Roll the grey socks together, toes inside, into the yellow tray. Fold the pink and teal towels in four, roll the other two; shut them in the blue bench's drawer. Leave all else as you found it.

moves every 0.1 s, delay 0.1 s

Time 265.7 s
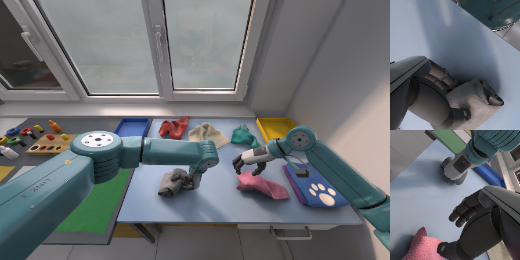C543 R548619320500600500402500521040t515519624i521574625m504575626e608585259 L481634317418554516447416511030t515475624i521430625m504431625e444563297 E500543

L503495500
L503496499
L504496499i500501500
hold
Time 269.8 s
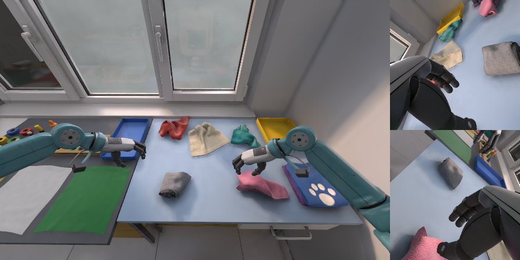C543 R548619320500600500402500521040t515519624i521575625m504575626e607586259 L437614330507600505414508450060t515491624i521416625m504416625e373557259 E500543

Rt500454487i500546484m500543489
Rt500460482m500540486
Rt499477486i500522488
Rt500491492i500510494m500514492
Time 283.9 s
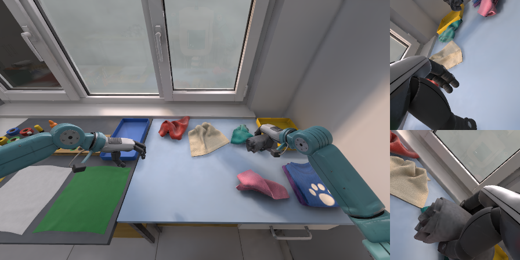C543 R568612351494597522479477595025t515522624i521562626m504562625e603593254 L437614330507600505414508450060t515491624i521416625m504416625e373557259 E500543

R539502521502513499500
R539502521502513500500
R538501520502512500500
R531501516501510500500
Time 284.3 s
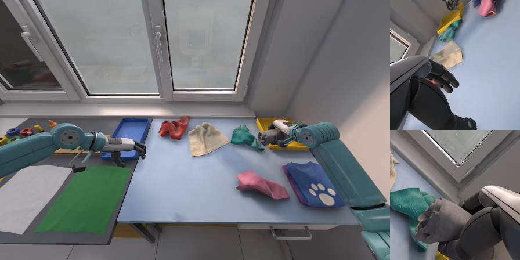C543 R587612361499597525499475597025t515522624i521562626m504562625e603591257 L437614330507600505414508450060t515491624i521416625m504416625e373557259 E500543

R522501512501507500500
R512501506500504500500
hold
hold
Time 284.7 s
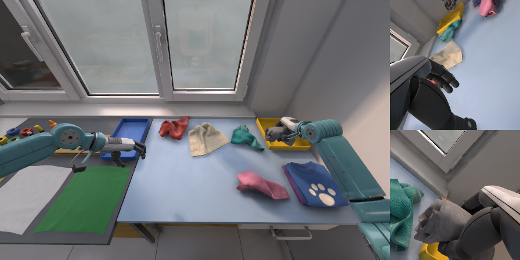C543 R595613365501597525508475596025t515522624i521562626m504562625e602590260 L437614330507600505414508450060t515491624i521416625m504416625e373557259 E500543

R499500500501500499500
hold
R500500500
hold
R500499500
L500499500
Re504504502 Le498501501
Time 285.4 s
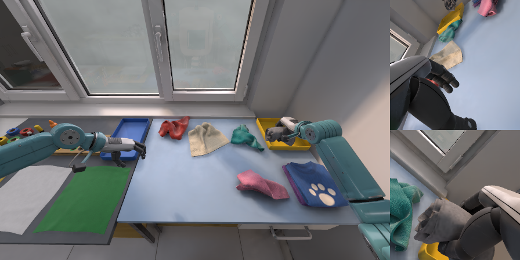C543 R595613366502597526508474596025t515522624i521562626m504562625e602590260 L437614330507600505414508450060t515491624i521416625m504416625e373557259 E500543

R500499500e506508503 L500499500e496504501
Re506511505 Le496508501
Re505513506 L500498500e495510500
Re506515506 Le495512501
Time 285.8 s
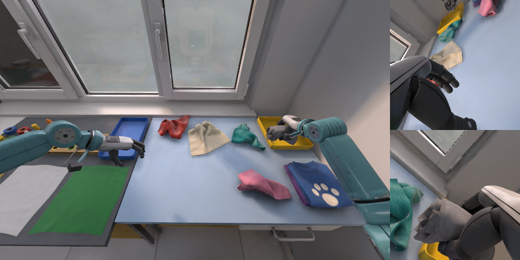C543 R595609364502597526508474596025t515522624i521562626m504562625e604589259 L437610328507600505414508450060t515491624i521416625m504416625e372554258 E500543

Re506515507 Le495513501
Re506515508 Le496513501
Re506514508 L500500500e496513502
Re505513507 Le497512502
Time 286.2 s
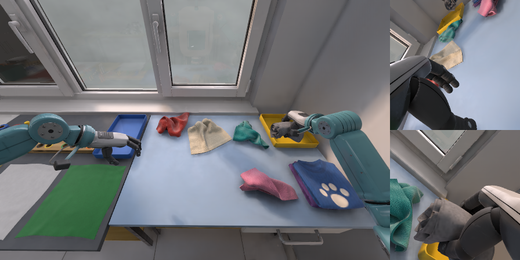C543 R595600360502597526508474596025t515522624i521562626m504562625e606587258 L437601324507600505414508450060t515491624i521416625m504416625e370551254 E500543

R500501500e504511507 L500501500e497510502
Re503509506 Le498508501
hold
Re501503502 Le499503500
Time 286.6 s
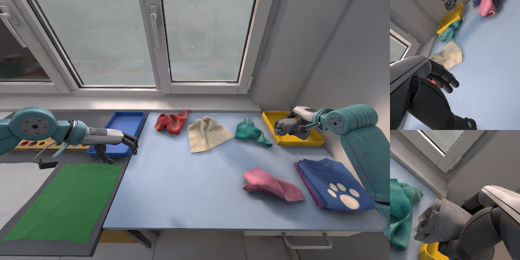C543 R595593356502597526508474596025t515522624i521562626m504562625e608585257 L437594321507600505414508450060t515491624i521416625m504416625e369549251 E500543

hold
hold
hold
hold
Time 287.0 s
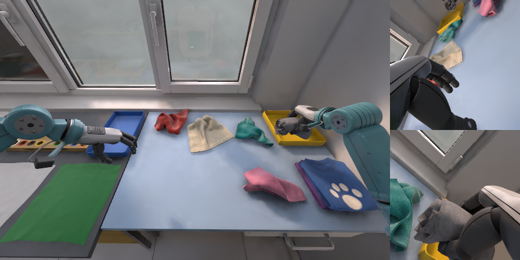C543 R595592355502597526508474596025t515522624i521562626m504562625e608584257 L437593320507600505414508450060t515491624i521416625m504416625e369548251 E500543

hold
R504502504499501500500
R508503508
R513504513500502501500
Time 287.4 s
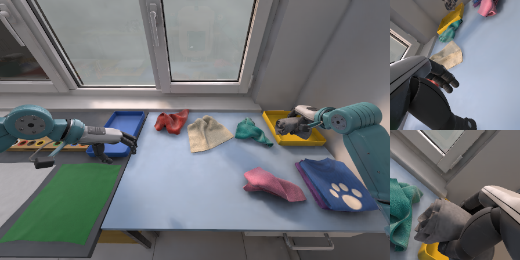C543 R596592356502597526508474596025t515522624i521562626m504562625e608584257 L437593320507600505414508450060t515491624i521416625m504416625e369548251 E500543

R516505516500503500500
R517505518500503500500
R517505519500503500500
R518505519500503500500
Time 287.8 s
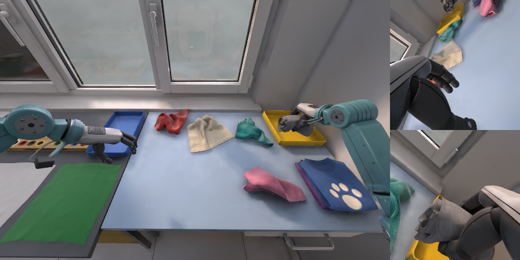C543 R602594362503597525512475596025t515522624i521562626m504562625e607582261 L437593320507600505414508450060t515491624i521416625m504416625e369548251 E500543

R518505518499503500500
R518505518500503500500
R517505519500503500500
R518505518500503499500
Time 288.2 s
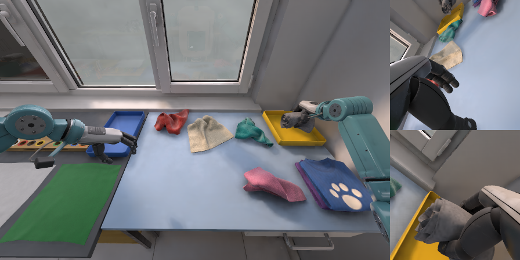C543 R609596370503597524516476596025t515522624i521562626m504562625e605579267 L437593320507600505414508450060t515491624i521416625m504416625e369548251 E500543

R517506518500503499500
R514512515500503500500
R511518511
R507523507
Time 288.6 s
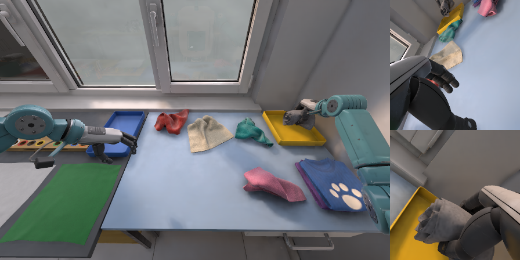C543 R616600378504597523520477595025t515522624i521562626m504562625e602575274 L437593320507600505414508450060t515491624i521416625m504416625e369548251 E500543

R504524505
R502520503
R501515502
R501508501
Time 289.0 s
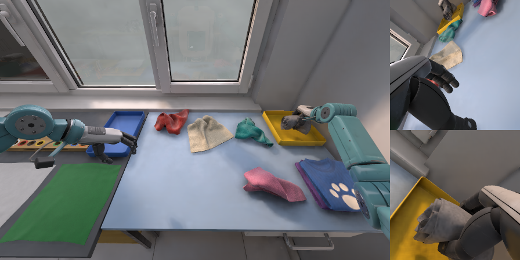C543 R618608380504597523520477595025t515522624i521562626m504562625e599575275 L437593320507600505414508450060t515491624i521416625m504416625e369548251 E500543

hold
hold
hold
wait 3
R500499500
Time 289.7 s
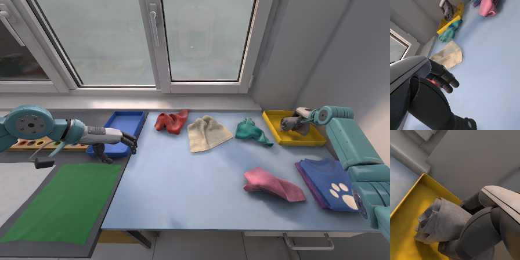C543 R619611380504597523520476595025t515522624i521562626m504562625e599575276 L437593320507600505414508450060t515491624i521416625m504416625e369548251 E500543

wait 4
R500502500
R500504500
R500507500
R500508501
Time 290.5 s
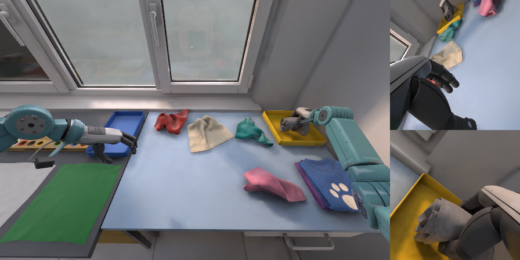C543 R619611380504597523520476595025t515522624i521562626m504562625e599575276 L437593320507600505414508450060t515491624i521416625m504416625e369548251 E500543

R500509501
R500509501
R500509500
R500509500
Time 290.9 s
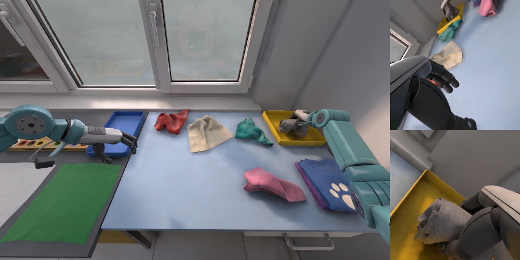C543 R619615381504597523520476595025t515522624i521562626m504562625e598576276 L437593320507600505414508450060t515491624i521416625m504416625e369548251 E500543

R500507501
R500505501
R500502500
hold
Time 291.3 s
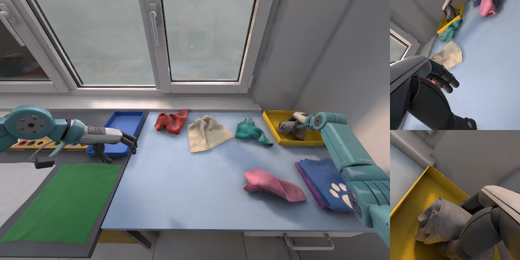C543 R619618381504597523520476595025t515522624i521562626m504562625e597576277 L437593320507600505414508450060t515491624i521416625m504416625e369548251 E500543

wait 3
Rt500501500i499500500m500500501
Rt500493502i500510502m500511502
Rt500480502i500528503m500522503
Rt501476500i500536499m500533500
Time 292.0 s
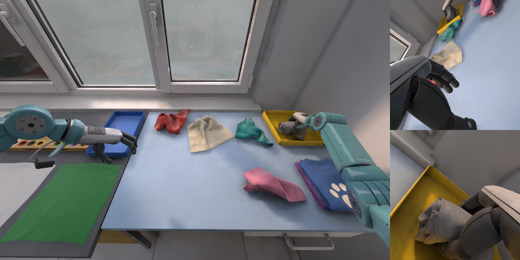C543 R619618381504597523520476595036t515518626i521568627m504569627e597576276 L437593320507600505414508450060t515491624i521416625m504416625e369548251 E500543

Rt501478498i500528497
Rt500478496i500513497m500518497
Rt500481495
Rt500485496
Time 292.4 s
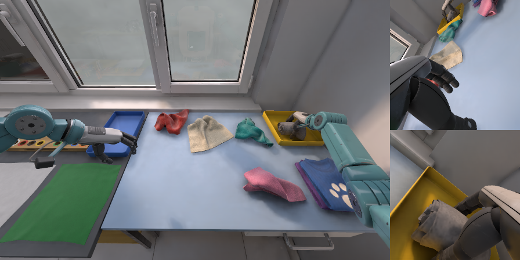C543 R619618381504597524520476595086t516498625i521599626m504598626e597576277 L437593320507600505414508450060t515491624i521416625m504416625e369548251 E500543

Rt500492497
R500500500t502497499
Rt500500499
Rt500502501
R500499500t501503501
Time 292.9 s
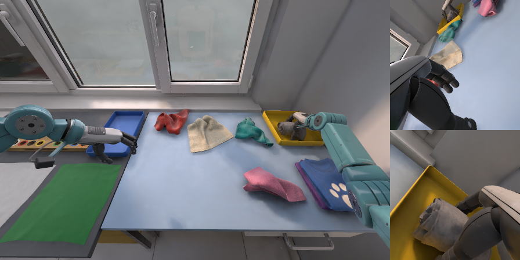C543 R619618381504597523520476595096t516484621i521600626m504602625e597576276 L437593320507600505414508450060t515491624i521416625m504416625e369548251 E500543

Rt502504502
Rt500505501
Rt499505501
R500499501t498505501
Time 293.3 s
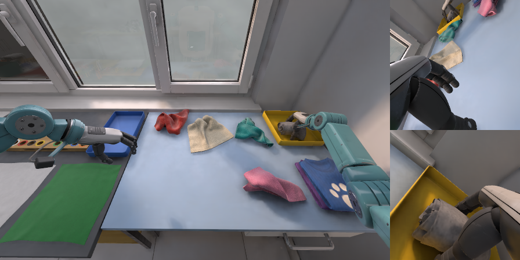C543 R619618381504597523520476595096t517487623i521600626m504602625e597576276 L437593320507600505414508450060t515491624i521416625m504416625e369548251 E500543

Rt498504501
Rt499502501
R500499500
hold
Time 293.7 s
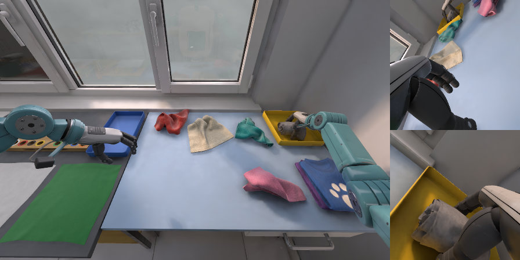C543 R619618381504597523520476595094t515492624i521600626m504602625e597576277 L437593320507600505414508450060t515491624i521416625m504416625e369548251 E500543

R500499500
hold
R500499500t500499500
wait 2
R500499500
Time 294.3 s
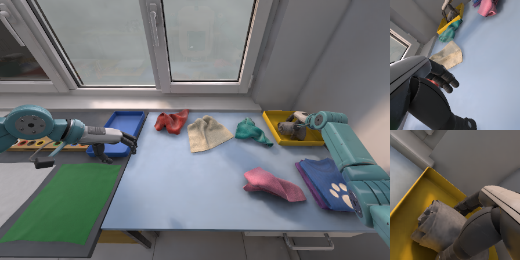C543 R619617381504597523520476595095t515491624i521600626m504602625e597576277 L437593320507600505414508450060t515491624i521416625m504416625e369548251 E500543

hold
hold
R500499500
hold
hold
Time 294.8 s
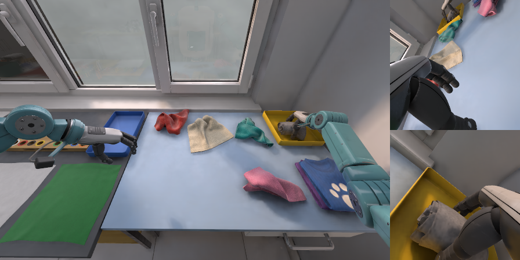C543 R619617381504597523520476595095t515491624i521600626m504602625e597576276 L437593320507600505414508450060t515491624i521416625m504416625e369548251 E500543

hold
hold
R500494499
R500488499
R500482499
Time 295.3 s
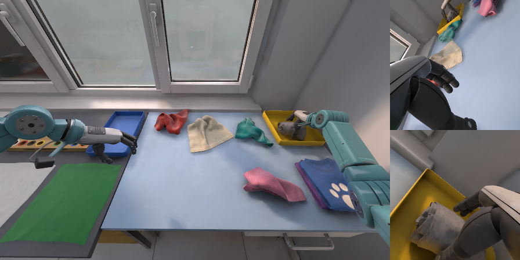C543 R619615381504597523520476595095t515491624i521600626m504602625e597576276 L437593320507600505414508450060t515491624i521416625m504416625e369548251 E500543

R499478499
R499475499
R498475497
R493479492
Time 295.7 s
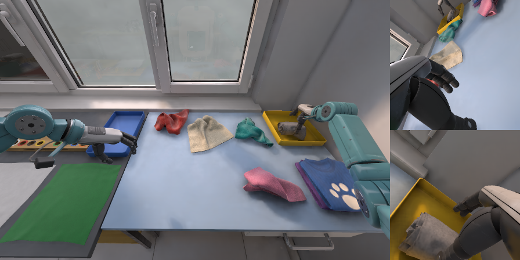C543 R619605380505597523520476595095t515491624i521600626m504602625e599574276 L437593320507600505414508450060t515491624i521416625m504416625e369548251 E500543

R489483488
R487486485
R485487484
R484489484
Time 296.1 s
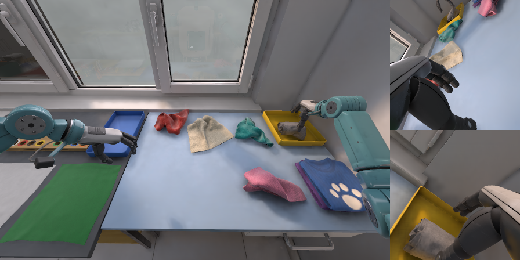C543 R615599376505597524520476595095t515491624i521600626m504602625e602576272 L437593320507600505414508450060t515491624i521416625m504416625e369548251 E500543

R486489485
R488491487
R491493491
R495497495
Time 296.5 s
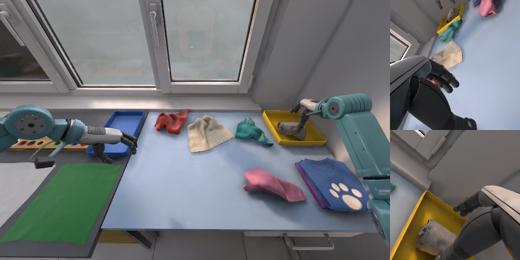C543 R608594369505597524520476595095t515491624i521600626m504602625e604579268 L437593320507600505414508450060t515491624i521416625m504416625e369548251 E500543

hold
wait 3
Ri500503499m500501500
Rt501498499i500504498m500502500
Rt501497499i500505498m500504500
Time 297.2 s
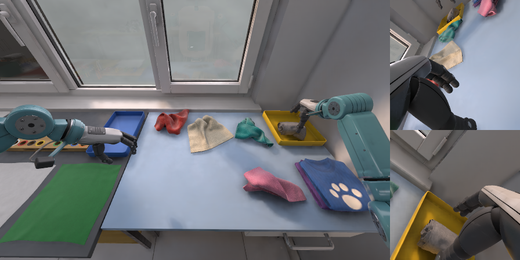C543 R608593368504597523520476595094t515492624i521600626m504602625e604580267 L437593320507600505414508450060t515491624i521416625m504416625e369548251 E500543

Rt500496499i500505498
hold
hold
hold
